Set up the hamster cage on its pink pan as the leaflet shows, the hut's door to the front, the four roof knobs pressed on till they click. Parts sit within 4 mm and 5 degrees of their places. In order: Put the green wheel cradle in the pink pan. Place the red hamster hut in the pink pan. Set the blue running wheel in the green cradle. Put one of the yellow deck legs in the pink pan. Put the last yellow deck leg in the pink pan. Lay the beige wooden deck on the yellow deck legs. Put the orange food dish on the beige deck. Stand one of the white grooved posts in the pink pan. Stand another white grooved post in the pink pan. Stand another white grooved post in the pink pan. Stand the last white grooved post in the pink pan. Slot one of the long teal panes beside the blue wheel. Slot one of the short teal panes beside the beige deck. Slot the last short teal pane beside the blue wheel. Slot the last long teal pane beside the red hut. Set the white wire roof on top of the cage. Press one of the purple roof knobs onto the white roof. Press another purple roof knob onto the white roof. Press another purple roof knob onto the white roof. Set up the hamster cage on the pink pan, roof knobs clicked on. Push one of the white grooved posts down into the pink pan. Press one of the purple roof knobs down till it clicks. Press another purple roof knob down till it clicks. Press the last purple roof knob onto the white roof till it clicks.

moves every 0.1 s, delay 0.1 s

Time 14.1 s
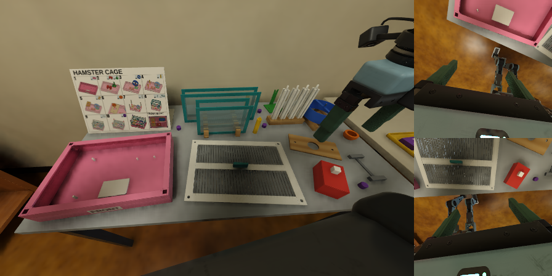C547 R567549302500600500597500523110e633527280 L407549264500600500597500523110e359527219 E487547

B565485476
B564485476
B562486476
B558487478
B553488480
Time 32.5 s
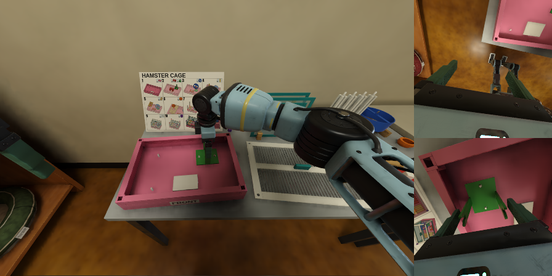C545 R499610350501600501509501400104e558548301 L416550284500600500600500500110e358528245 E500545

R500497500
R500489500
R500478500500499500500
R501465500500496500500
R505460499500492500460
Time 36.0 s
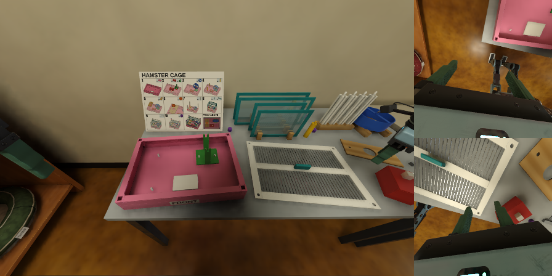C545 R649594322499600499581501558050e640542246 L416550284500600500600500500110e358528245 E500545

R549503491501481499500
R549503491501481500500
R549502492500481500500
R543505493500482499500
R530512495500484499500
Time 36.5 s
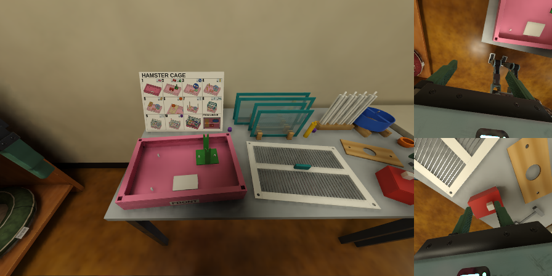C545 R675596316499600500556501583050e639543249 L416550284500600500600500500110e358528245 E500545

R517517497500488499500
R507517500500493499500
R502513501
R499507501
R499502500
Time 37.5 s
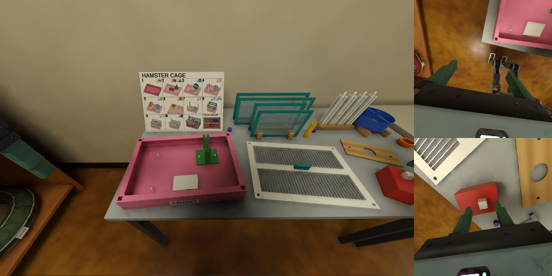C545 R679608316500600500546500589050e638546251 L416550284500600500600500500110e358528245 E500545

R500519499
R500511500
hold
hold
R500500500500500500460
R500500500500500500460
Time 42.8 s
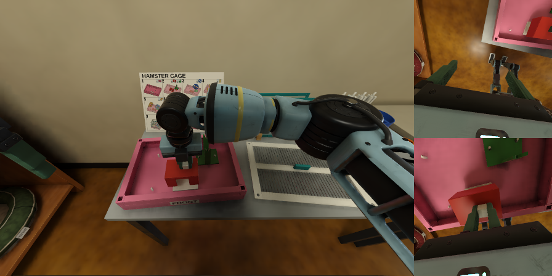C545 R481604319500600501600500509019e556544301 L416551284500600500600500500110e358529245 E500545

R500517500
R500509500
R500503500
hold
hold
hold
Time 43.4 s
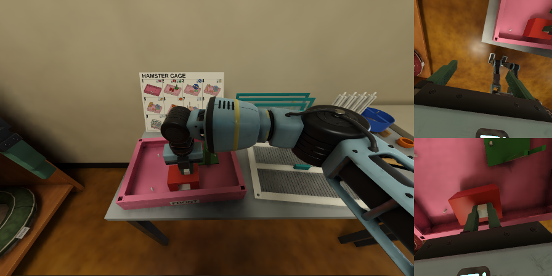C545 R481609319500600501600500509019e556547301 L416551284500600500600500500110e358529245 E500545

R501502500
R501504500501501500500
R500505500
R500504500
R500504500
R500505500
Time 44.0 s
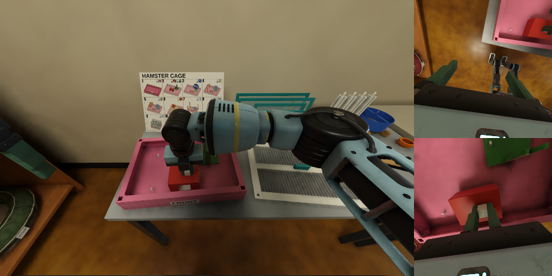C545 R481611319500600502600500508019e556548301 L416551284500600500600500500110e358529245 E500545

R500505500
R500504500500499500500
R500503500
hold
hold
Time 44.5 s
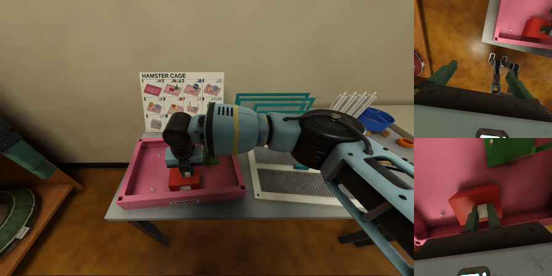C545 R481613319500600502600500509019e556549301 L416551284500600500600500500110e358529245 E500545

R500501500500500501521
hold
hold
hold
R500497500
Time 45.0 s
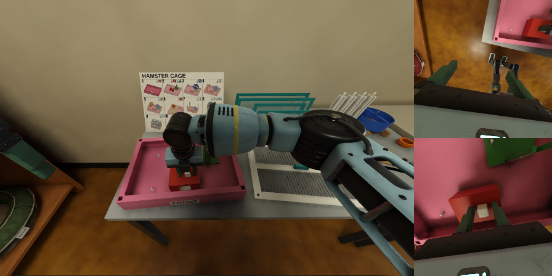C545 R481613319499600502600500509040e556549301 L416551284500600500600500500110e358529245 E500545

R500490500
R500479500
R500469500e501480501
R500467500
R500472500500500499500
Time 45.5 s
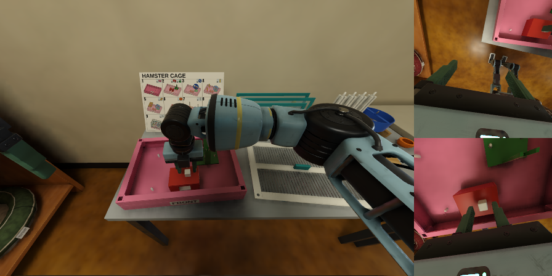C545 R481602319499600502600501509040e557542302 L416550284500600500600500500110e358528245 E500545

R500482500
R500492500
hold
hold
hold
B501498500
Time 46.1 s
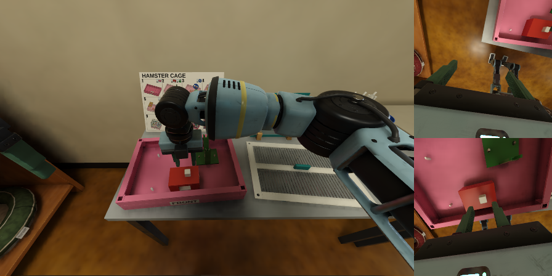C545 R481596319500600502600500509040e556539301 L416550284500600500600500500110e358528245 E500545

B503494500
R500500501 B506488500
B509483500
B511479501
B513475501
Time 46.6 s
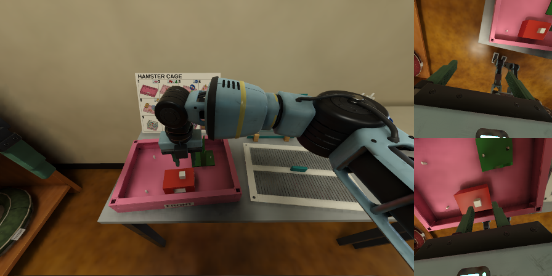C545 R481596319500600502600500509040e556539301 L416550284500600500600500500110e358528245 E500545

B515472501
R501500500 B516469500
B517467501
B519465501
B519464501
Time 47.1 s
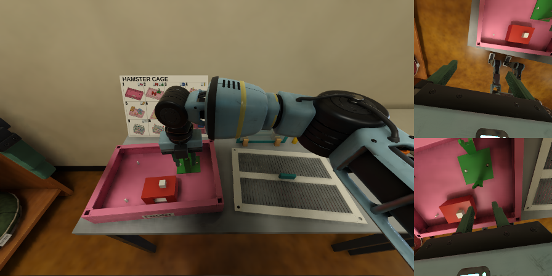C545 R481596319500600502600500509040e556539302 L416550284500600500600500500110e358529246 E500545

B519463501
B519464501
B519465500
B518467500
B516469501
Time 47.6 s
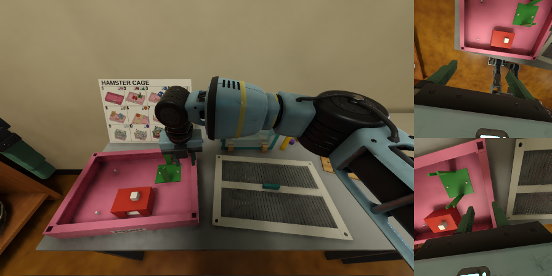C545 R481596319500600502600500509040e556539301 L416550284500600500600500500110e358528245 E500545

B514472501
B513475501
B511479500
B509483500
B506488500
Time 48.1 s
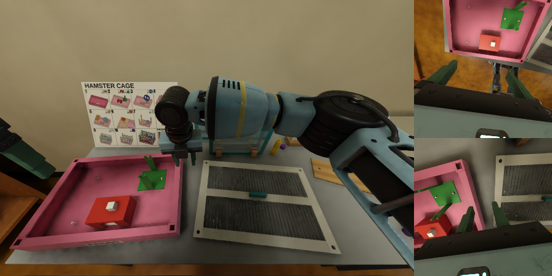C545 R481596319500600502600500509040e556539301 L416550284500600500600500500110e358528245 E500545

B504493501
hold
hold
hold
hold
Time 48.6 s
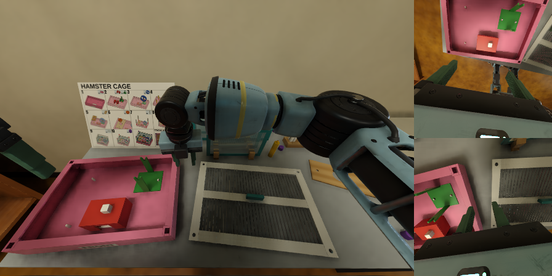C545 R481596319500600502600500509040e556539301 L416550284500600500600500500110e358528245 E500545

hold
hold
hold
R510500502501500500500
R522500505503500500500
R536499509504501500500
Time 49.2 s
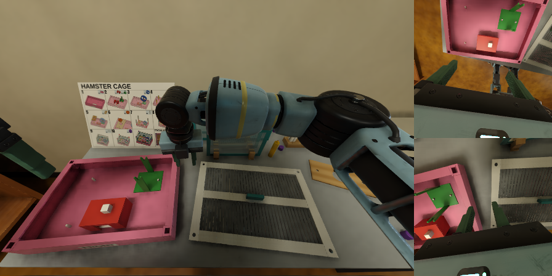C545 R484596320500600503600500509040e561539302 L416551284500600500600500500110e358528245 E500545

R546499512505501501500
R550499513506501501500e549497494
R552500513506501500500e550494490
R553499514506501500500
R553499514506501500500
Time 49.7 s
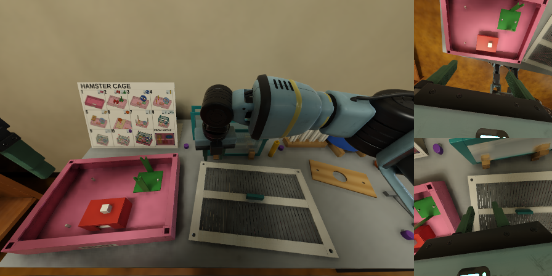C545 R510595326499599514600500507040e587538297 L416550284500600500600500500110e358528245 E500545

R552500513506500500500
R552499513506500500500e545499478
R552499513506501500500e542499476
R553499514506501500500e541500473
R553499514507501500500e537502472
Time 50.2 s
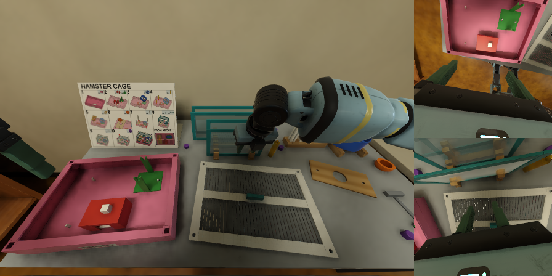C545 R539595334499597525600500506040e611538285 L416550284500600500600500500110e358528245 E500545

R552498514507501500500e534502471
R552499513506501500500e530503471
R553498514506501500500e529504469
R552499513506501500500e526502469
R552499513507501500500
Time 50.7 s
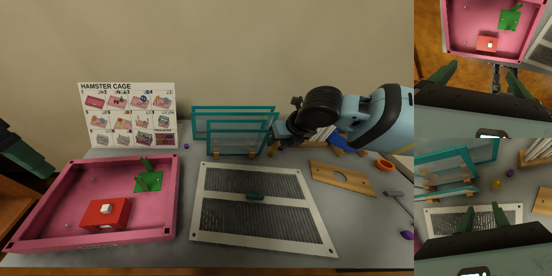C545 R568594341499593537600500505040e628540269 L416550284500600500600500500110e358528245 E500545

R552498514507501500500
R553499514506501500500
R552499514506501500500
R552498514507501500500
R553498514507501500500
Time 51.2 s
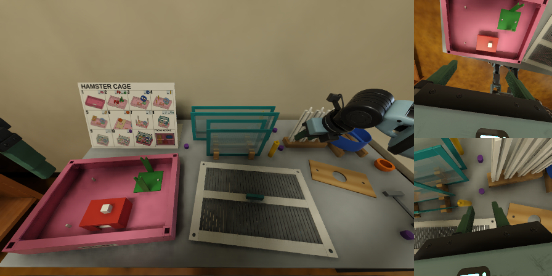C545 R597593349499588548600499503040e637542255 L416551284500600500600500500110e358529245 E500545

R553498513507501501500e508499483
R552499513506501501500
R553498514507501500500
R552498514507501500500
R553498513507501500500
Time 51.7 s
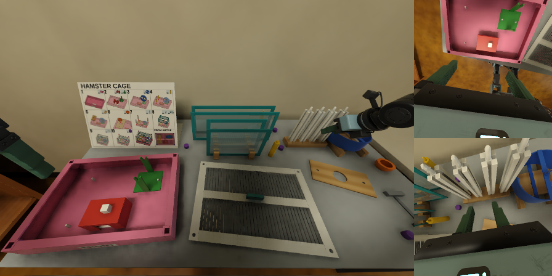C545 R626592356499581558600500501040e640543248 L416550284500600500600500500110e358528245 E500545

R553498513506501499500
R553498513506501499500
R552498514507501500500
R551500514507501500500e493503513
R542507511505501500500
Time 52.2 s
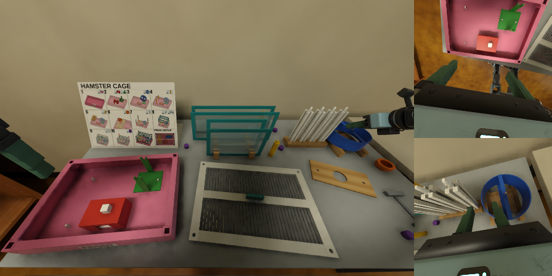C545 R655591363500574567600500500040e638545252 L416550284500600500600500500110e358528245 E500545

R530514508504501500500
R515518504
R505514501501500499500
R500508500
hold
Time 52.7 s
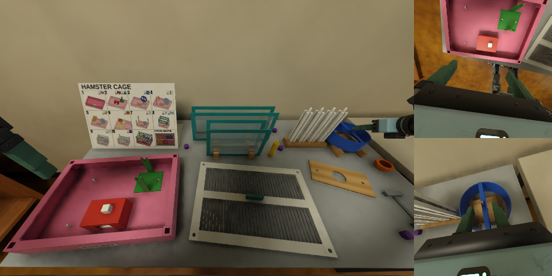C545 R667599366501571571600499500040e635550257 L416551284500600500600500500110e358529245 E500545

hold
hold
R500512500
R499524501
R499526501
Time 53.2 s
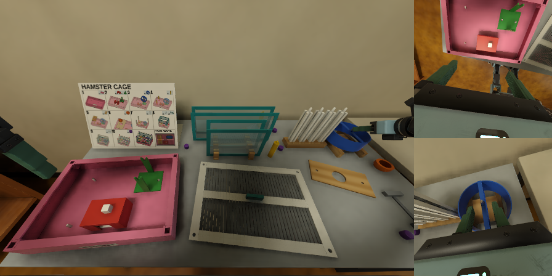C545 R667603366501571571600499499040e635552258 L416551284500600500600500500110e358529245 E500545

R499519501
R501511499
hold
R500500500
R499499501500500500460
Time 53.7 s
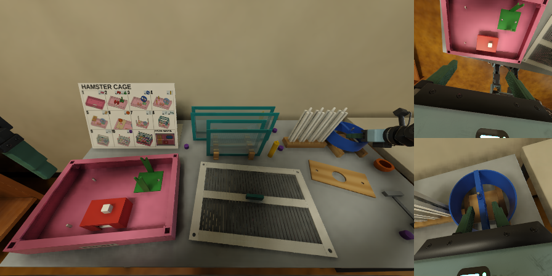C545 R666610366501571571600499499040e634555259 L416551284500600500600500500110e358529245 E500545

hold
R500500500
hold
hold
hold
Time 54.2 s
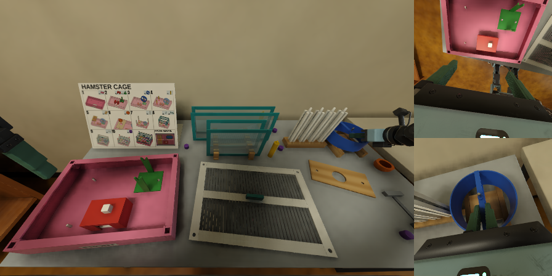C545 R666609366501571571600499500012e633555259 L416551284500600500600500500110e358529245 E500545

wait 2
R500491500
R501480500
R504466498
R510457496e506481497
R522457493
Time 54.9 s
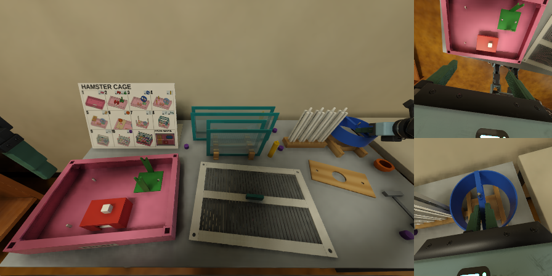C545 R668596365501571571600499499012e635549257 L416551284500600500600500500110e358529245 E500545

R533461489
R534461486
R526458486
R507457485
R489458485
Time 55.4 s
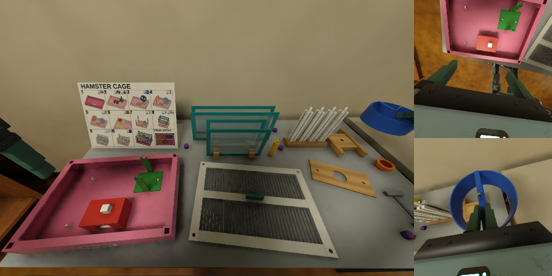C545 R681573357501571571600500499012e636541256 L416550284500600500600500500110e358528245 E500545

R476462484
R467465486
R469473490
R476480493
R487489496
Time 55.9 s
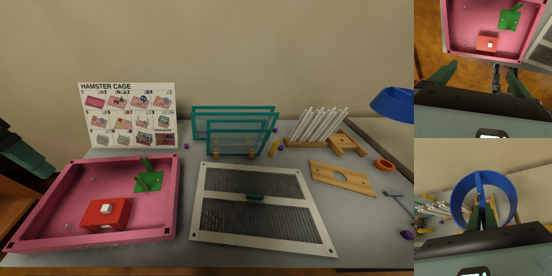C545 R667556351501571571600499499012e641538242 L416550284500600500600500500110e358528245 E500545

hold
hold
hold
hold
B502501500
B509506500
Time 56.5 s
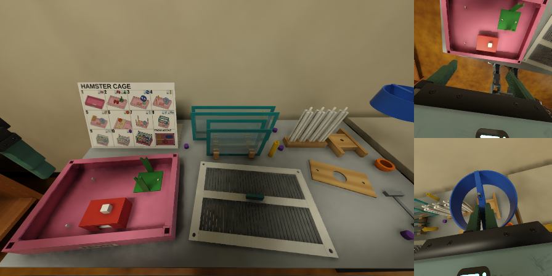C545 R666555351501571571600500499012e641538242 L416550284500600500600500500110e358528246 E500545

R499500501 B520513500
B531520500
B541526500
B547530500
B550532500
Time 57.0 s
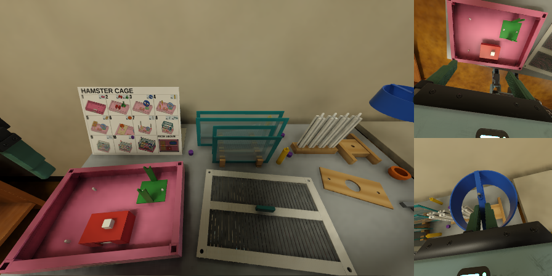C545 R666555351501570571600500499012e640538245 L416550284500600500600500500110e356528248 E500545

B549532500
B546530500
B540526500
B532520501
B521513501
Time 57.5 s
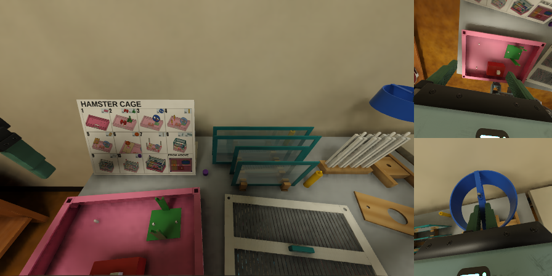C545 R666555351501571571600499499012e641537243 L417551284500600500600500500110e357528246 E500545

B509506500
hold
hold
hold
hold
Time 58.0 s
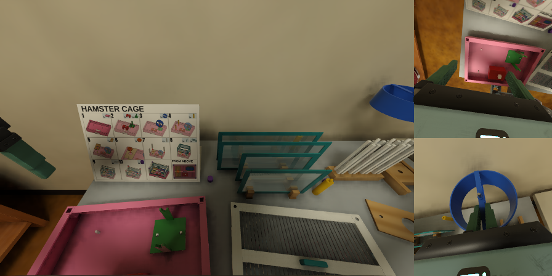C545 R666555351501570571600500499012e641538242 L416550284500600500600500500110e358529246 E500545

hold
hold
hold
R500489500
R500477500
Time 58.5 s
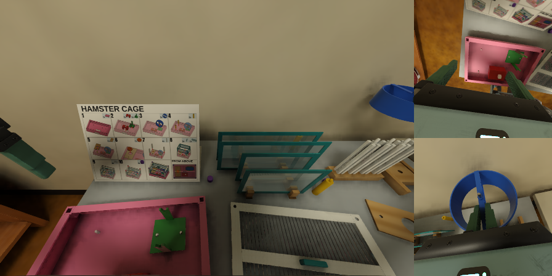C545 R666555351501571571600500499012e641537242 L416550284500600500600500500110e358528245 E500545

R499462500
R497453500
R489452497498500500500
R477461492495500499500
R463481487491500499500
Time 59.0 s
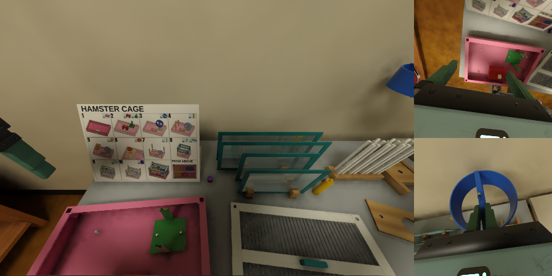C545 R662533350500572569600500499012e638530249 L416550284500600500600500500110e358528245 E500545

R453500483489499500500e502495494
R448510482488499501500
R447512481488499501500
R447513481487499500500
R447512481487499500500
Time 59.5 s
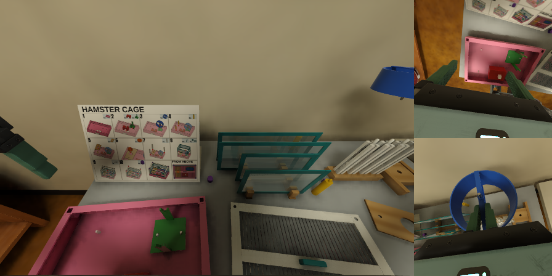C545 R637534341501585553600499500011e639530247 L416551284500600500600500500110e358529245 E500545

R446513481487499501500
R447512481488499501500e495494509
R447511481488499500500
R447511481487499500500
R446512481487499501500
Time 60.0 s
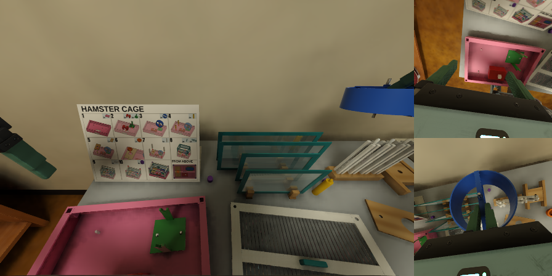C545 R608540330501594533600499501011e635526254 L416551284500600500600500500110e358528245 E500545

R446512481487499501500
R447511481487499500500e485490522
R447511480487499500500e483490523
R447510480488499500500e481487522
R447510481488499500500e478483522
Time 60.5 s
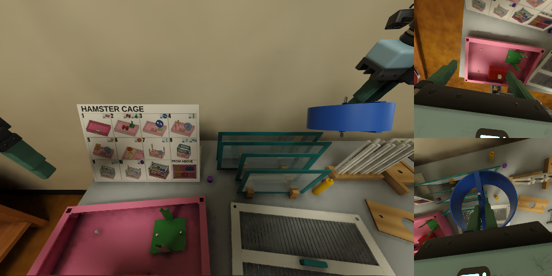C545 R579545320500599510600499503011e627521266 L416550284500600500600500500110e358528245 E500545

R448509481488499500500e475487525
R447509481487499500500e473492527
R448510481487500500500e470493527
R448509481488500500500e468494526
R447508481488499500500e465496526
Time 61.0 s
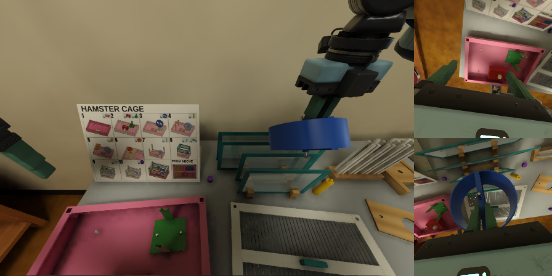C545 R550550310502599487600499504011e611515280 L416550284500600500600500500110e358528245 E500545

R447508481488499500500e462496525
R448509481488499500500
R449508481488500500500
R448508482488500500500
R448508482488499500500
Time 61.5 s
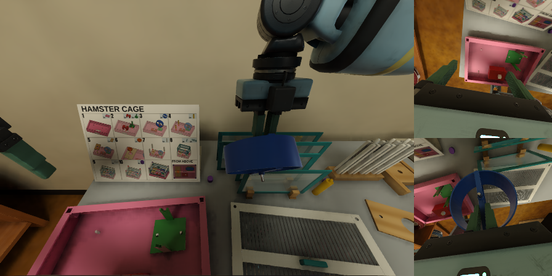C545 R521555299503594465600499506011e588516293 L416551284500600500600500500110e358528245 E500545

R448508481488499500500e453506515
R449507481488500500500e454505511
R449507482488500500500
R448507482488499499500
R448507482488499499500
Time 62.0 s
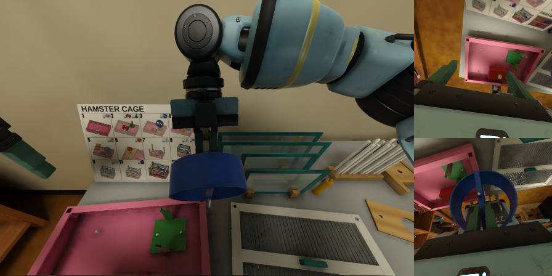C545 R493559289504583445600500507011e561521299 L416551284500600500600500500110e358529245 E500545

R449509482489500500500
R457520485491500500500
R467533488492500500500
R481544494
R493550499
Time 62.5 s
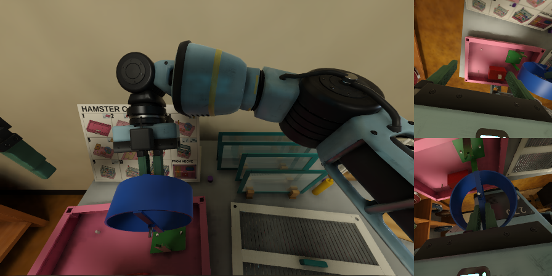C545 R470571281506572430600500508012e540535299 L416551284500600500600500500110e358529245 E500545

R500547500500500500500
R501538500e500519500
R500527501e498511500
R500517501
R500509500
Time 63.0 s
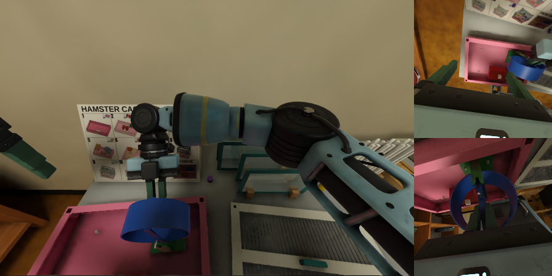C545 R469591281506571430600500508012e539545299 L416550284500600500600500500110e358528245 E500545

hold
hold
hold
R500501500
R501503499
R501505499
